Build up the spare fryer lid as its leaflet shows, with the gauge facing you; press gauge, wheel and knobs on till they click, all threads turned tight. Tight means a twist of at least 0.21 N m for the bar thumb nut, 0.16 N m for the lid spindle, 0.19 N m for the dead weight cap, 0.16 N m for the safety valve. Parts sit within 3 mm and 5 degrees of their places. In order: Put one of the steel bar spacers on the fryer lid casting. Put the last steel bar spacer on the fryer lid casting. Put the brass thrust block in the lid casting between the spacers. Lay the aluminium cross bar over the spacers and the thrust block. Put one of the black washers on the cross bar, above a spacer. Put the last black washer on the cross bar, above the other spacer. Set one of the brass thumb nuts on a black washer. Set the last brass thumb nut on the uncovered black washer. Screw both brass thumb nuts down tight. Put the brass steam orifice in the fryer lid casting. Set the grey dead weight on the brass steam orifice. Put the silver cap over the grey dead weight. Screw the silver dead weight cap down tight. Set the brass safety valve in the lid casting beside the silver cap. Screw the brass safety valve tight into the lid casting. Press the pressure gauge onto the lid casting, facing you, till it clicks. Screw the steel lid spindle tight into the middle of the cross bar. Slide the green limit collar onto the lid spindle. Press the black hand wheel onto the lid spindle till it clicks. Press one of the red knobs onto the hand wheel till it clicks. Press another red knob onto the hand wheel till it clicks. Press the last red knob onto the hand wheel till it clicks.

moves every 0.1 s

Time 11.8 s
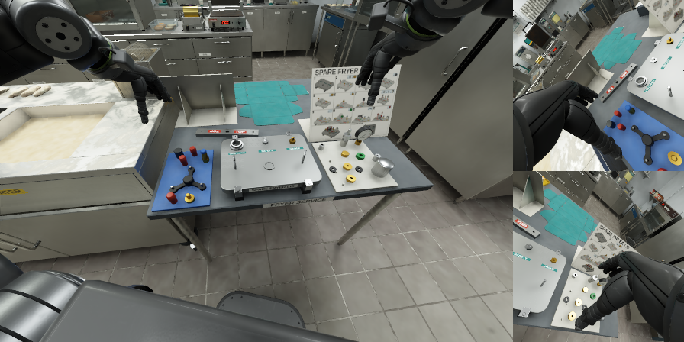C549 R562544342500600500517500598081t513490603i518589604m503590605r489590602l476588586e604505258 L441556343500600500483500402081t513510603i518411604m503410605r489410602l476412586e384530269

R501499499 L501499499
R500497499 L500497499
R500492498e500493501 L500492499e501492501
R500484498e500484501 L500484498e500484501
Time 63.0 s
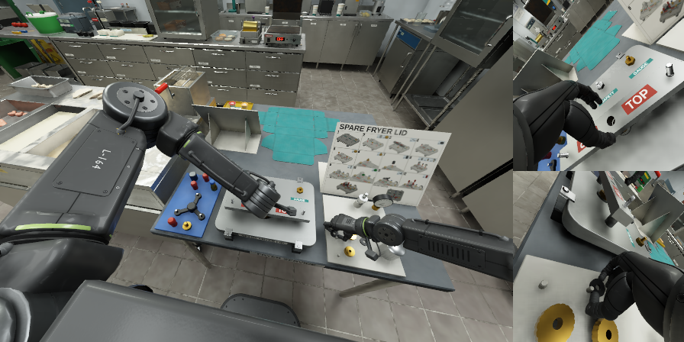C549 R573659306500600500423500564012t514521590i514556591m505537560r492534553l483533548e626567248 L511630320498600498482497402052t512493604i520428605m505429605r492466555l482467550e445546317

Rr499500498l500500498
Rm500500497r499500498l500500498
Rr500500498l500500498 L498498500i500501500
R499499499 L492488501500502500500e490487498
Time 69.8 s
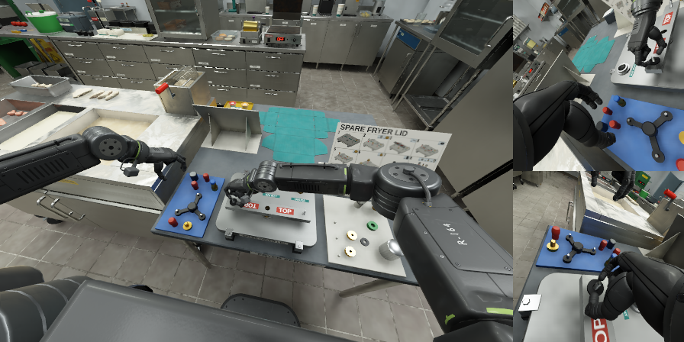C549 R482635326482596479424500564015t514520590i514557592m505538553r492535547l482535543e575573294 L434611338500600500429500429051t512493604i520429605m505429605r492466555l482467550e378555260

R529472492501503499500t499494500i499507499m500500501r500500501l500500501
R544481487501506497500t499496500m500499505r500499503l501498502
R556491484502508496500m500498506r499501504l500499504
R562496483502508496500i500501500m500499506r500499505
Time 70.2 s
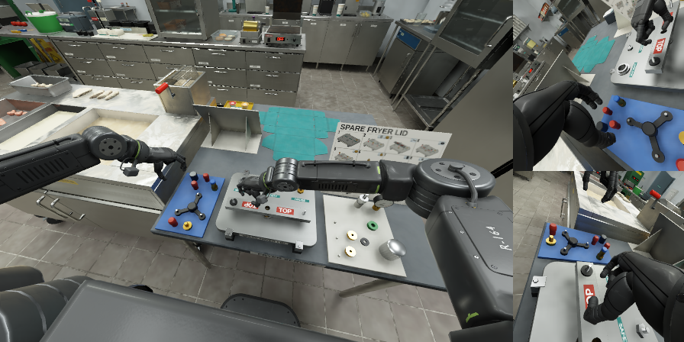C549 R497628322484597483428501570022t513515590i513564591m505536558r492535550l482533546e588567291 L434610338500600500429500429051t512493604i520429605m505429605r492466555l482467550e378555260

R564499483502508496500m500500505l500500502e552493470
R564500483502508496500r500500502l500500501e549492467
R564500483502508496500r500500502l500500501e547492463
R564500483502508496500l500500501e545492459
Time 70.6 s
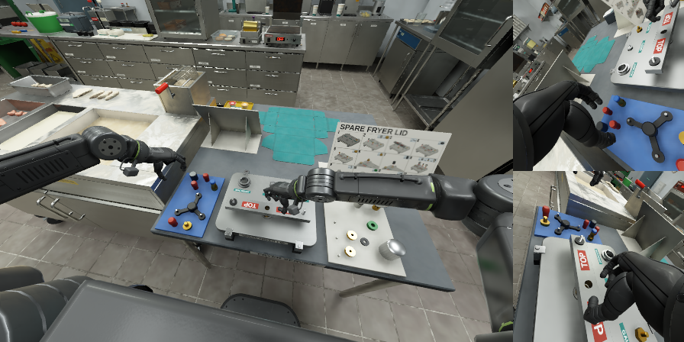C549 R519628317486598487436501576022t513515590i514564591m505536562r492534554l482533547e606564279 L433610338500600500429500429051t512493604i520429605m505429605r492466555l482467550e377555260

R564500483502508496500r500500502l500500501e542491456
R564501483502508496500l501499502
R564501482502508496500r500500501
R564501483502508496500l501500501
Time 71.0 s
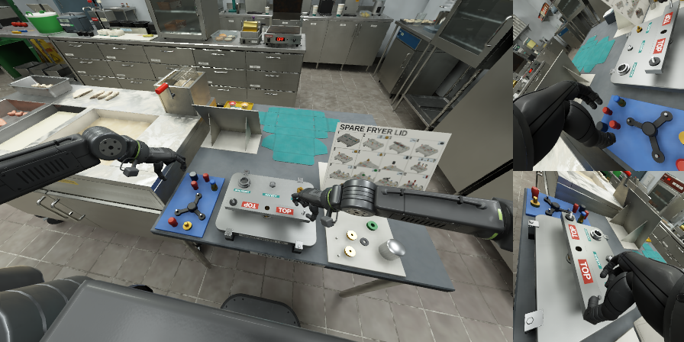C549 R541628312489599492443501582022t513515590i514564591m505536562r492534555l482532549e620562263 L433611338500600500429500429051t512493604i520429605m505429605r492466555l482467550e377555260

R564501483502508496500l500500501
R564501483502508496500
R564500483502508496500
R563500483502508496500
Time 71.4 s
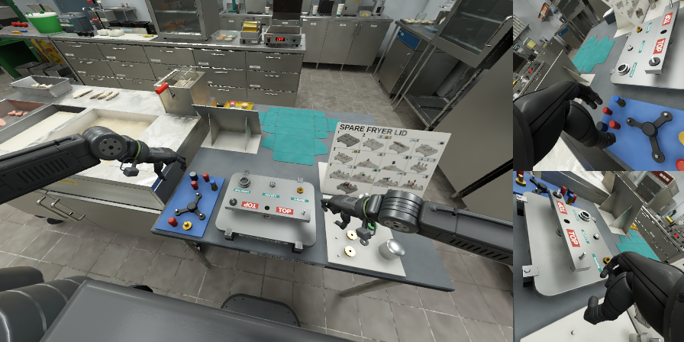C549 R563628307493600495452501588022t513515590i514564591m505536562r492534555l482532550e629560243 L433611338500600500429500429051t512493604i520429605m505429605r492466555l482467550e377555260

R563500483502508496500
R563501483502508496500
R563502484502509496500
R560505484502509495500
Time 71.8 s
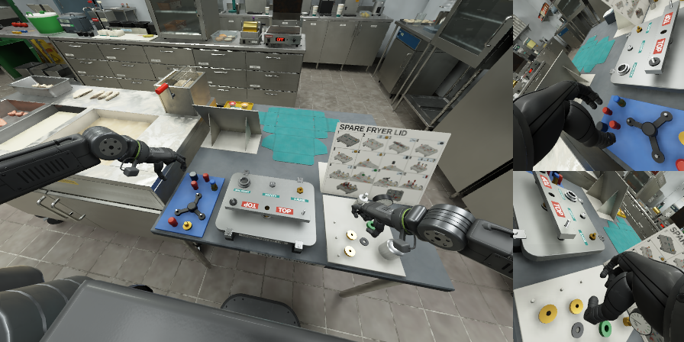C549 R585629302497600499461500592022t513515590i514564591m505536562r492534555l482532550e632558223 L433610338500600500429500429051t512493604i520429605m505429605r492466555l482467550e377555261

R550515487502507496500
R538526490
R523536494500502499500
R511539497
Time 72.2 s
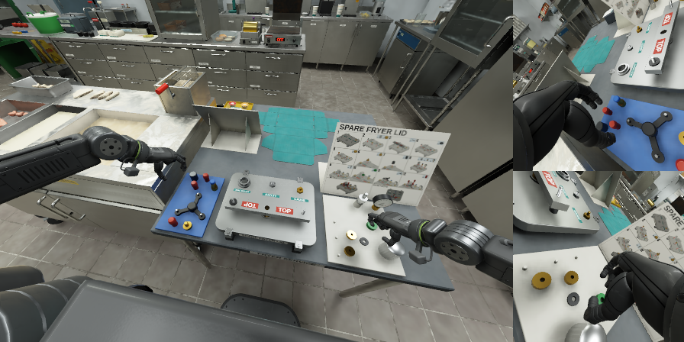C549 R598638299499600500466500594022t513515590i514564591m505536562r492534555l482532550e632558217 L433610338500600500429500429051t512493604i520429605m505429605r492466555l482467550e377555261

R503539498
R500535498
R499524498
hold
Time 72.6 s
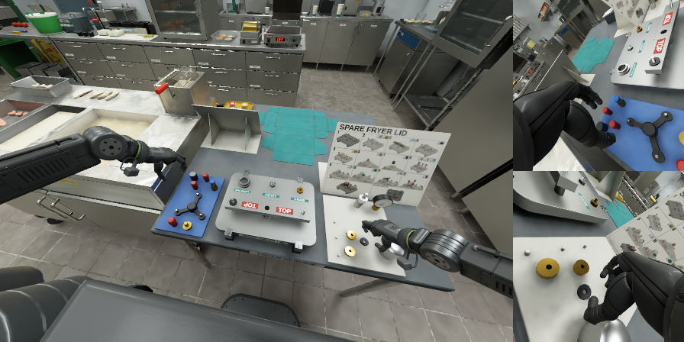C549 R598650299499600500466500594022t513515590i514564591m505536562r492534555l482532550e632561222 L433611338500600500429500429051t512493604i520429605m505429605r492466555l482467550e377555260

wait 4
R500499500
hold
R500499500
hold
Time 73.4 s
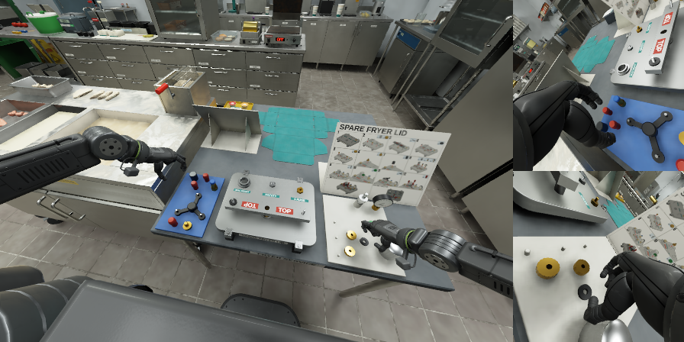C549 R598650299500600500466500594022t513515590i514564591m505536562r492534555l482532550e632561223 L433611338500600500429500429051t512493604i520429605m505429605r492466555l482467550e377555261

hold
R499509499e500501509
R499518500
R499525500
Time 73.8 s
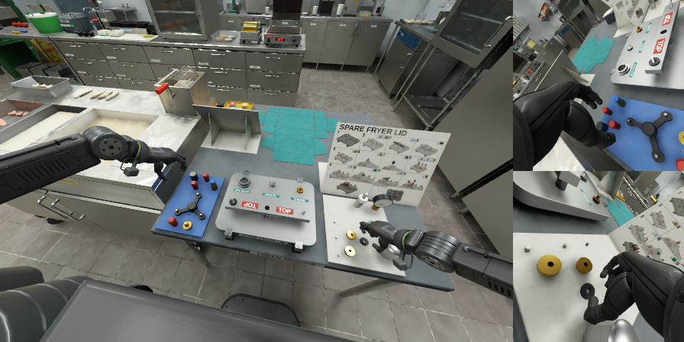C549 R598653299500600500466500594022t513515590i514564591m505536562r492534555l482532550e632561225 L433610338500600500429500429051t512493604i520429605m505429605r492466555l482467550e377555261

R499525499
R499517498
hold
hold
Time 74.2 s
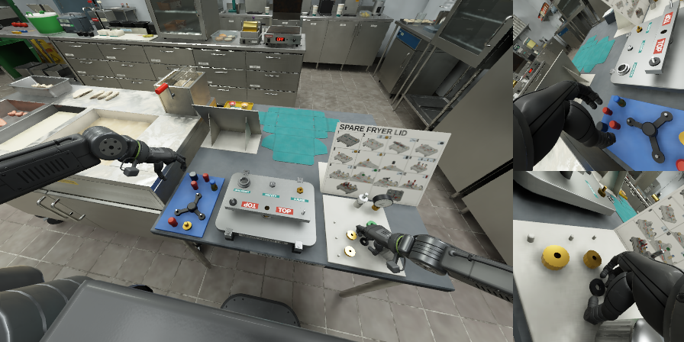C549 R598659299500600500466500594022t513515590i514564591m505536562r492534555l482532550e631564228 L433610338500600500429500429051t512493604i520429605m505429605r492466555l482467550e377555260

hold
hold
R500500500t500503500i500497500
R500501500t501505500i501495500
hold
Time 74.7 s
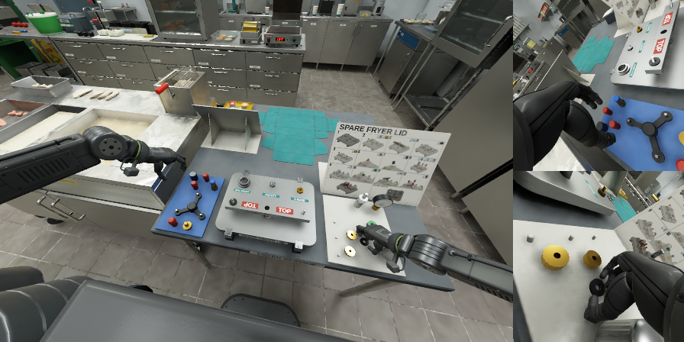C549 R598659299500600500466500594019t513517590i514561591m505536562r492534555l482532550e631565229 L433610338500600500429500429051t512493604i520429605m505429605r492466555l482467550e377555261

Ri501495500
R500500499t500502500i500495500
Ri500495500
Rt500502500i500499500
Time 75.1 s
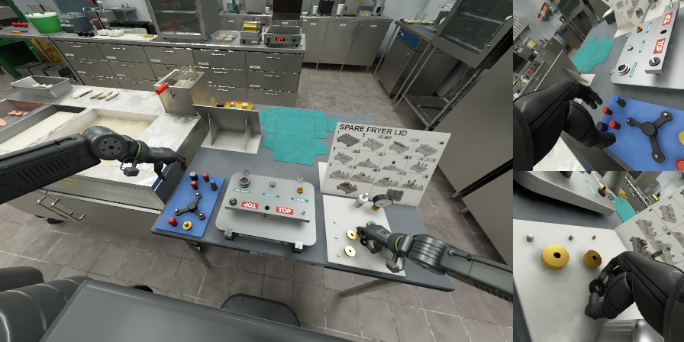C549 R598659299500600500466500594013t514520591i514556592m505536562r492534555l482532550e631565229 L433610338500600500429500429051t512493604i520429605m505429605r492466555l482467550e377555261

Rt500500499i500498499
R500501499t500503498i500496498m500500498r500500498l500501498
Rt500504499i501494498m500500497l501500498
Ri501495498r500500497l501500498
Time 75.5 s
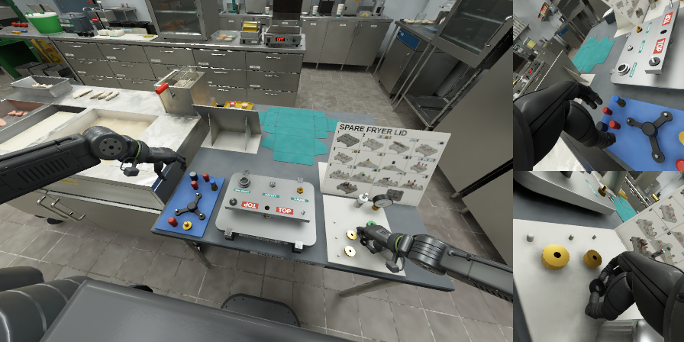C549 R598659299500600500466500594012t514521590i514556591m505536560r492534554l482533549e631565229 L433610338500600500429500429051t512493604i520429605m505429605r492466555l482467550e377555261

Rt501505498i501494498m500500497l501500498
Rr500500498
Rm500500497r500500498l500500498
R500499499
Rt500505498m500500497r500500498l500500498
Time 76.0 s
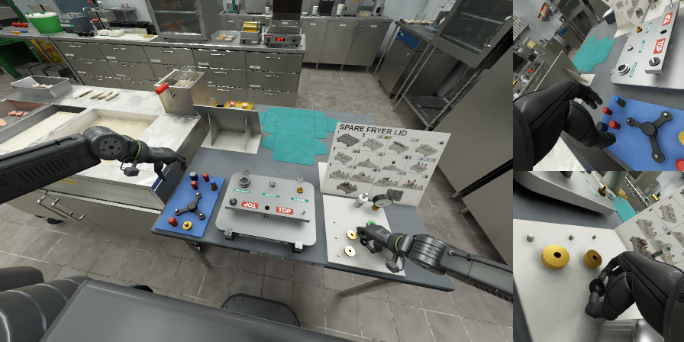C549 R598659299500600500466500594012t514521590i515556591m505537556r492534551l482533546e631565229 L433611338500600500429500429051t512493604i520429605m505429605r492466555l482467550e377555261

R500497500
R500495500m500500498r500500498l500501498
R499491499
R496480500
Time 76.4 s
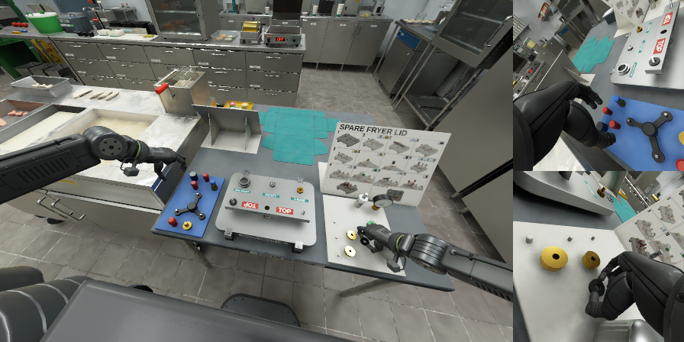C549 R598658299500600500466500594012t514522591i514556591m505537554r492534549l482534544e631564228 L433610338500600500429500429051t512493604i520429605m505429605r492466555l482467550e377555260

R490468502m500501499r499501499l500501499
R477463507499499503500
R462465511498498506500
R451469514497497507500
